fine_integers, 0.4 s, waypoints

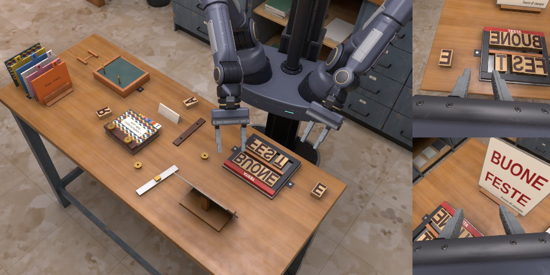R 573 -32 163, 61 33 -72, 49 -87 1, 62. L 408 179 114, 67 -19 -72, -27 -96 0, 36. Base. Camera 1305 213 1143, -58 -26 -77, -41 91 0
57314,-3157,16288,-26721,-6972,-10742,6180,40817,17893,11413,27938,-3799,11357,3565,0,0,0

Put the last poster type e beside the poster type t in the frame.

54240,8599,12278,-24182,-11401,-9498,6180,36376,25546,18353,27660,-3839,11878,3565,22,3,6
